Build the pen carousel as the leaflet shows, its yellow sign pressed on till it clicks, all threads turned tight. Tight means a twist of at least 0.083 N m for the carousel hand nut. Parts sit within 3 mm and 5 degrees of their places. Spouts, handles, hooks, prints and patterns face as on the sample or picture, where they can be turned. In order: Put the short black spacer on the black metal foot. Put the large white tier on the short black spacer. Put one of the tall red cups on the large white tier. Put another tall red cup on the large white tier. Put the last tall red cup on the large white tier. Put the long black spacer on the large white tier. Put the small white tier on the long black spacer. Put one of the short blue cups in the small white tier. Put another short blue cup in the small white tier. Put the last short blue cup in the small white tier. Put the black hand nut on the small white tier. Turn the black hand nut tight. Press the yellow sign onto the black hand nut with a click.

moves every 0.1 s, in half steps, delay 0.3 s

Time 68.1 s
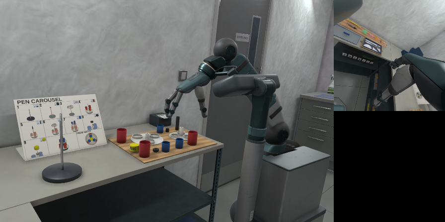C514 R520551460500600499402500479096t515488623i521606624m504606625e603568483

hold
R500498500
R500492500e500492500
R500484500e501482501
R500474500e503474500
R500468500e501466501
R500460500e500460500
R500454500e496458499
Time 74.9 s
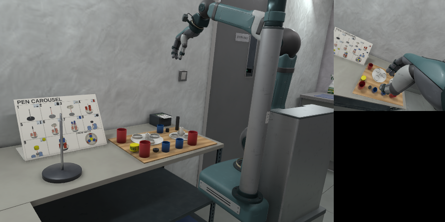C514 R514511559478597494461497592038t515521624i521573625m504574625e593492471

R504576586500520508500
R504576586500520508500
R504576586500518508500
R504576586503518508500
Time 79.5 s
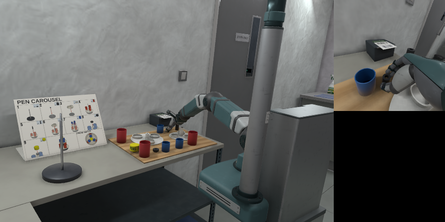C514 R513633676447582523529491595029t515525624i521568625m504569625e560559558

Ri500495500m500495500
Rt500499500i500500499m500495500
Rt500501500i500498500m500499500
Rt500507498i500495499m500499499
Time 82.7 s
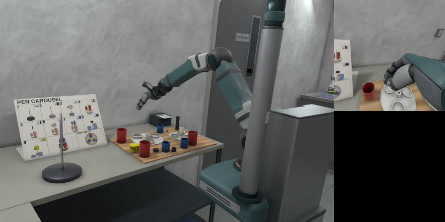C514 R467583611442582503492491599000t516540622i521553624m504555624e553509519

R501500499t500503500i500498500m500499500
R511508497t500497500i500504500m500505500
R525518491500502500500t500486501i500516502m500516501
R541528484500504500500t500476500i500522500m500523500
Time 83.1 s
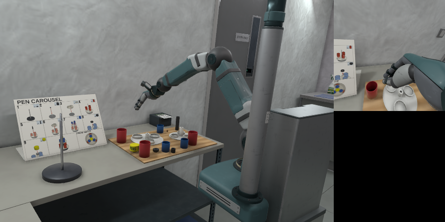C514 R466583610443582502492491599000t515540625i521552626m504551625e553509519

R555534479500506500500t500477500i500522499m500517500
R568542474497508500500t500485499i500514498m500514499
R578544470497508500500m500508500
R585544469497510500500
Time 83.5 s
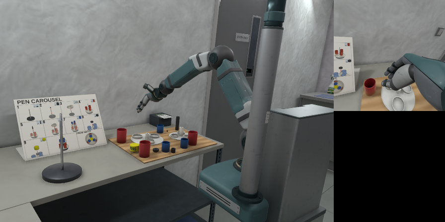C514 R471587608443582503493491599023t515528625i521566627m504566626e555507518

R589542467497512500500i500501500
R592540467496512499500
R593538466494514500500
R592538467494514500500
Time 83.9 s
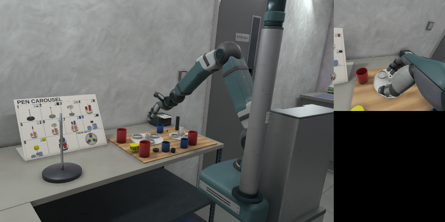C514 R487596602442582506499493600051t515513625i521580625m504580625e561503514

R592540467494514500500
R586546470494514500500
R579556472494514500500
R561562479494512500500
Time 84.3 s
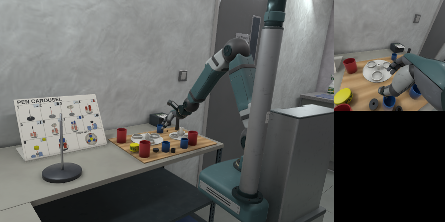C514 R507604595443581509510496599052t515513624i521580625m504580625e567499510

R542564486496508499500
R525558494499504499500
R511548497
R503530500
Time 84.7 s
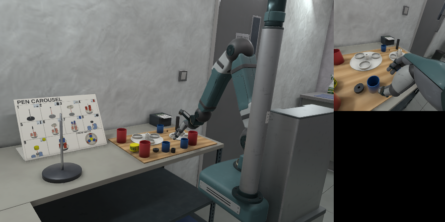C514 R523615589443582512520499598052t515513624i521580625m504580626e570500512

R501512501
hold
hold
R493510501t500503500i500498500m500497500
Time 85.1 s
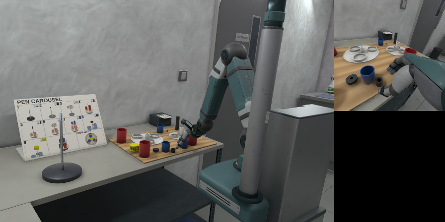C514 R526626588444582512521500598052t515513624i521580625m504580626e567504520

R483520503500498500500t500506500i500495500m500495500
R477526506500496500500i500495500m500495500
R477526506500496500500t500505500i500495500m500495500
R482520504t500504500i500495500m500495500
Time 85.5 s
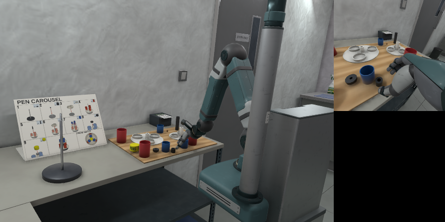C514 R526626588444582512521500598051t515513624i521580625m504579626e567505521

R487516501500498500500t500504500i500495500m500495500
R493510501t500504500i500495500m500495500
Rt500504500i500495500m500495500
Rt500505500i500495500m500495500
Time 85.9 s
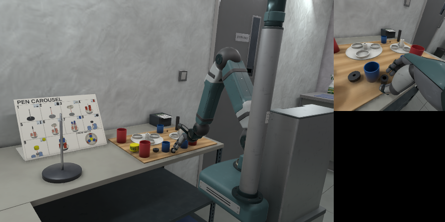C514 R521632589444582511519500598038t515520625i521573625m504573625e563509525

Rt500505500i500495500m500495500
Rt500505500i500495500m500495500
R499500499t500505500i500495500m500495500
Rt500505500i500495500m500495500
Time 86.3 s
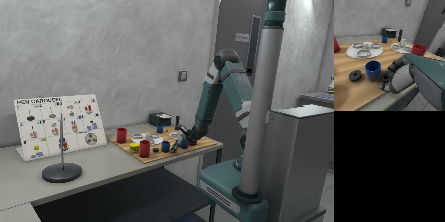C514 R520633590444582511518500598027t515525625i521567625m504567625e562510527

Rt500500499i500499500m500495500
Rm500495500
R500500500t500506499i500495499m500499500
R500492500t501513498i500492498m500499499
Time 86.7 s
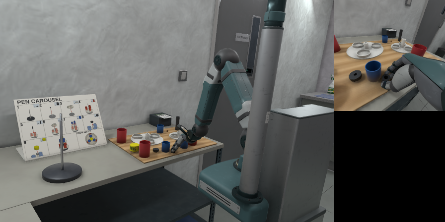C514 R520633589444582510518500598018t515529625i521563626m504561625e562510526

R500478500t501517496i499490497m500498498
R500460500500500500500i499490496m500496497
R499444499
R492426494500498500500
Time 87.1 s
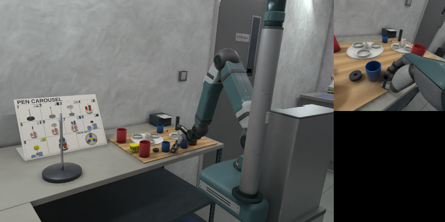C514 R520632589444582510518500598017t515529625i522561626m504560626e562509526

R484414490500496500500t502515496
R472406483500492500500
R456406476500488500500
R443410469500486500500
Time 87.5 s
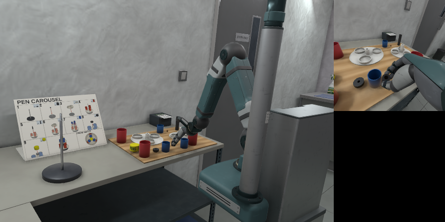C514 R520621589443582510517500598016t514530625i521561626m504560625e567502517

R434418462500484500500
R426428458500482500500
R419436453500480500500
R414444451500478500500
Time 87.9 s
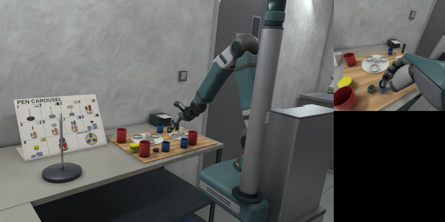C514 R511601584443582506510500599016t514530625i521561625m504560625e573495501

R411448448500478500500
R409454446499478501500
R407458446499478501500
R405464445499478501500
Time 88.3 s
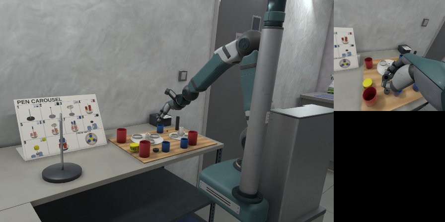C514 R495587575443582498495499600016t514530625i521561625m504560625e575493493

R404468444499478501500
R404470444500480500500t503515496
R402472442500480500500
R404474441499480501500
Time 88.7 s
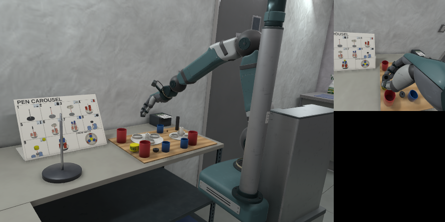C514 R476578563444582489480500598016t514530625i521561625m504560625e572493491

R404474441500482503500
R405476442500482503500
R404476444500482500500
R404478444500482500500
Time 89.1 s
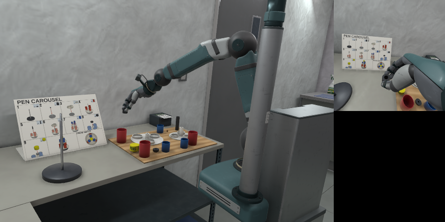C514 R456572552447582480465500594016t515530625i521561625m504560625e565495492

R402480442499484501500
R405482442500486503500
R405482442500486503500
R405486442500486500500
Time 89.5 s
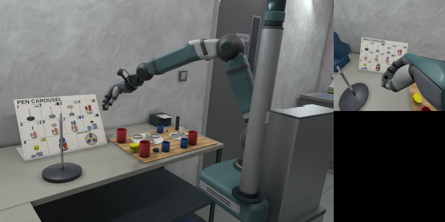C514 R436566539450582473453500588016t515530625i521561625m504560625e555498494

R408492445500486500500
R419498451500488503500
R432504458500492503500
R449508469499494501500
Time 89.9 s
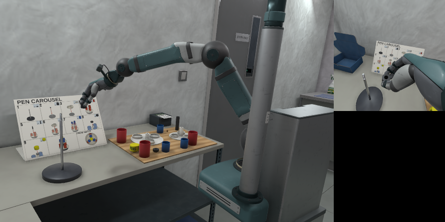C514 R416563527453582468444501583016t515530625i521561625m504560625e542505494

R463512477499496501500
R482508487
R494502494
hold
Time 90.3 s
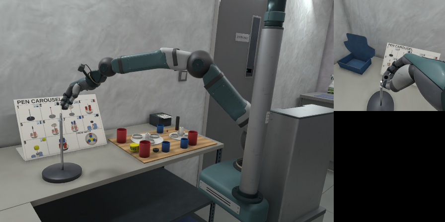C514 R401564518456582465438501579016t515530625i521561625m504560625e530514494

hold
R500506503501498499500
R501510504503498497500
R501516504
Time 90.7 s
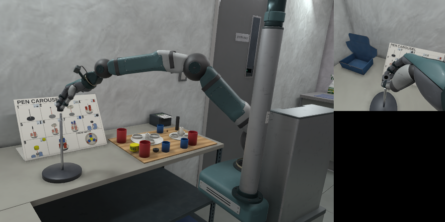C514 R399565517455582464438500578016t515530625i521561625m504560625e528516493

R500518503
R501522501
R501526501
R500526500
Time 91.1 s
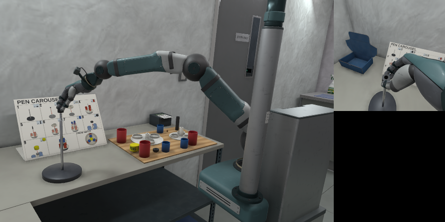C514 R399567517456583464437500578016t515530625i521561625m504560625e528516494

R500528500
R500530500
R501532501
R501542501
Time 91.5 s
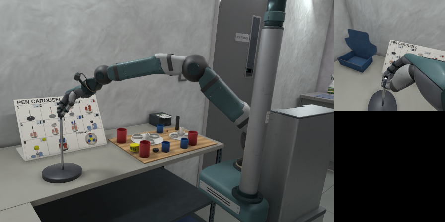C514 R399572517456583465437500578016t515530625i521561625m504560625e527517494

R500552500
R500566500
R500578500
R501586501
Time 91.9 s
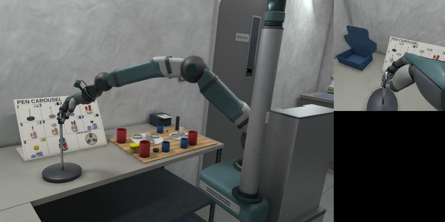C514 R399579517456583465437500578016t515530625i521562625m504560625e526518494

R500588500
R501588501
R500588500
R501588501
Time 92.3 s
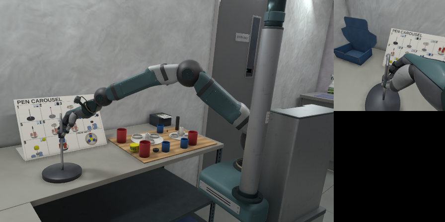C514 R399595517456583465437500578016t515530625i521562625m504560625e522522495

R501584501
R501572501
R500560500
R500544500
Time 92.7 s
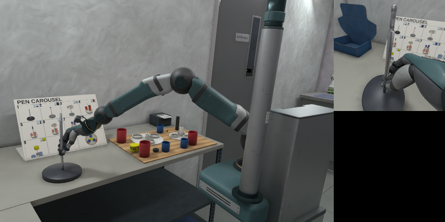C514 R399615517457583464437500578016t515530625i521562625m504560625e517530496

R501530501
R501514501
hold
hold
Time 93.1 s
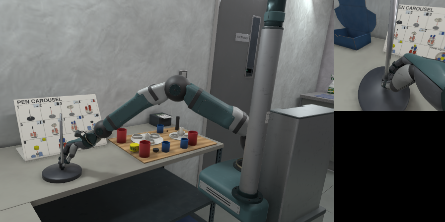C514 R399628517457583464437500578016t515530625i521562625m504560625e513537497

Rt502511497i499492498m500497499
Rt501504499i500497499m500499500
Rt500499500i500501500m500501500
Rt500497500i500503500m500503500
Rt500495500i500505500m500506500
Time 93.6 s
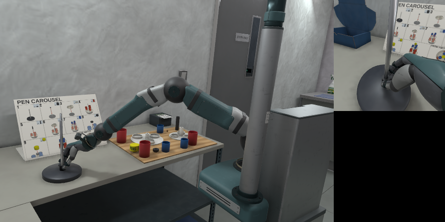C514 R399630517456583465437500578016t515530625i521562626m504560625e512538498

Rt500484499i500516499m500517500
Ri500516499m500517500
Rt500490500i500511500m500513500
Rt500497500m500508500
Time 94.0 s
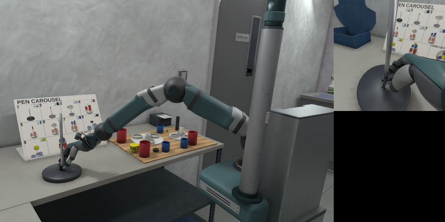C514 R399630517456583465437500578023t515527625i521565626m504563625e512538498

Rm500505500
hold
hold
Rm500499500
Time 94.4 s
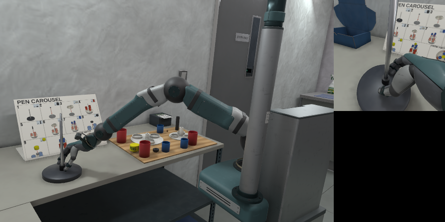C514 R399630517456583465437500578053t515513624i521580625m504580625e512538498

hold
Rm500498501
R504500501
R517492511500502500500m500498500
R531486525500506500500
R545478542499510501500
R558478555499512501500
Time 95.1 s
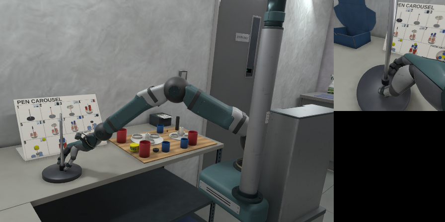C514 R399630518456583465437500578054t515513624i521580626m504582626e513538498

R568478568499516501500
R574480576497518503500
R576482582497520503500
R576486585499520504500
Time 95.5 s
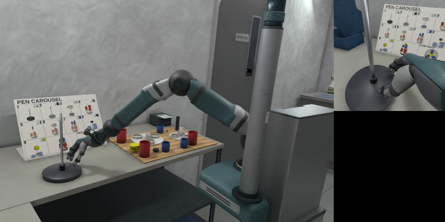C514 R408626526453582467442500582053t515513624i521580626m504580625e518530501

R575488586499522504500
R576488588497522506500
R576488588497524506500
R575490586497524506500
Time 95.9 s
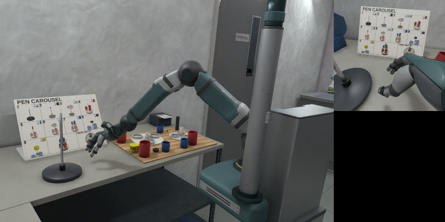C514 R424622543447580473454500589053t515513624i521580626m504580625e526522506

R574490588499522504500
R575492589500522506500
R575492589499524507500
R575494589499524507500
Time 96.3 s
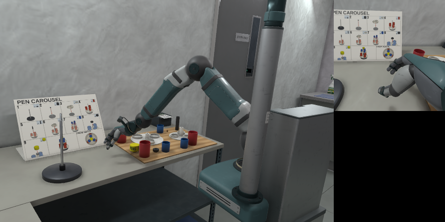C514 R439619561439577481470500596053t515513624i521580626m504580625e534517512

R575494589500524506500
R574494588500524506500
R574494588500524506500
R574496590501524507500
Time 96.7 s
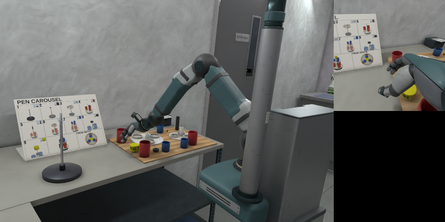C514 R455618580433574491487500599053t515513624i521580626m504580625e541516518

R574498590501522507500
R572500589501522507500
R569500592501522507500
R567502592501520507500
